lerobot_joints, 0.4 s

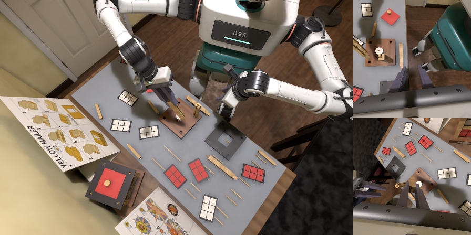R joints 115 59 -97 107 -59 77 39, 440 -173 233, 7 45 -89, 18 -88 -43, 19. L joints 93 27 -78 110 -67 88 -22, 319 11 176, -25 -26 -93, -93 32 17, 38. Torso joints 373. Base. Camera 717 -52 894, -32 -12 -94, -31 95 -1
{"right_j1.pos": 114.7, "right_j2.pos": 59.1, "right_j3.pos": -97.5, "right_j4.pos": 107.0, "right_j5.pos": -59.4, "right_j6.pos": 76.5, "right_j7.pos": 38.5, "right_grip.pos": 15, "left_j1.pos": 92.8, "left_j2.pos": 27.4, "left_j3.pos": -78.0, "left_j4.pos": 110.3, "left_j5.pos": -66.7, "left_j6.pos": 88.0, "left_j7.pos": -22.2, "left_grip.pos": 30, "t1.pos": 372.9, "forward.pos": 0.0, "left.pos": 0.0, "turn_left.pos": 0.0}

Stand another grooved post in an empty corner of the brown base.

{"right_j1.pos": 120.4, "right_j2.pos": 49.1, "right_j3.pos": -107.4, "right_j4.pos": 103.6, "right_j5.pos": -66.5, "right_j6.pos": 85.5, "right_j7.pos": 67.0, "right_grip.pos": 8, "left_j1.pos": 98.2, "left_j2.pos": -1.2, "left_j3.pos": -92.6, "left_j4.pos": 100.2, "left_j5.pos": -81.6, "left_j6.pos": 91.5, "left_j7.pos": -11.4, "left_grip.pos": 32, "t1.pos": 371.1, "forward.pos": -0.2, "left.pos": 0.0, "turn_left.pos": 0.0}
